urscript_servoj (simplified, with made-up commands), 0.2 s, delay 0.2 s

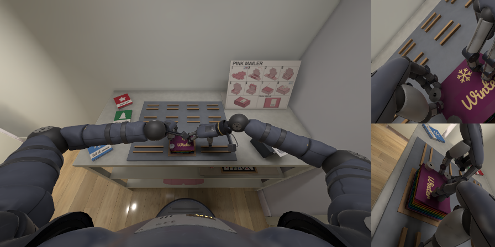R joints 47 49 -69 112 81 -46 -31, 431 -71 61, 3 15 -99, 17 97 16, 96, tips 16 -9 124, 24 103 125, 6 101 125, -10 40 66, -21 39 59. L joints 62 38 -88 120 28 -77 75, 466 68 69, 0 0 -100, -97 22 0, 17, tips 14 -31 124, 25 -63 125, 5 -62 125, -10 -40 63, -21 -39 57. Torso joints 711. Base. Head 0 52. Camera 125 0 615, 61 0 -79, 0 -100 0
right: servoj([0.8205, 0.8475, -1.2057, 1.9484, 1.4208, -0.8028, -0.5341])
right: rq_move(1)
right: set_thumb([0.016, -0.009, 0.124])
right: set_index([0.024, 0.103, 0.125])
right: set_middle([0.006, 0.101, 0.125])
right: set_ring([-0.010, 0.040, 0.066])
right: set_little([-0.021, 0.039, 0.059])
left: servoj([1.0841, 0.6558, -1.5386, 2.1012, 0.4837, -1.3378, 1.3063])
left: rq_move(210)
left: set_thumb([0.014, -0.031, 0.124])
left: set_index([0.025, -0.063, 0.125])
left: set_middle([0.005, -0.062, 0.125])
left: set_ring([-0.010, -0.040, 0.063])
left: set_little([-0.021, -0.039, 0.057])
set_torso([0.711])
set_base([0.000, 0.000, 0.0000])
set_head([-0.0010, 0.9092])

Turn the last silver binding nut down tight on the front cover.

right: servoj([0.8233, 0.8429, -1.2121, 1.9424, 1.4125, -0.8144, -0.5259])
right: rq_move(7)
right: set_middle([0.006, 0.098, 0.126])
left: servoj([1.0915, 0.6672, -1.5405, 2.1027, 0.4996, -1.3031, 1.2654])
left: rq_move(250)
left: set_thumb([0.018, -0.060, 0.112])
left: set_index([0.021, -0.048, 0.120])
left: set_middle([0.005, -0.046, 0.118])
left: set_ring([-0.010, -0.041, 0.058])
left: set_little([-0.020, -0.040, 0.054])
set_base([0.000, 0.000, -0.0001])
set_head([-0.0007, 0.9070])
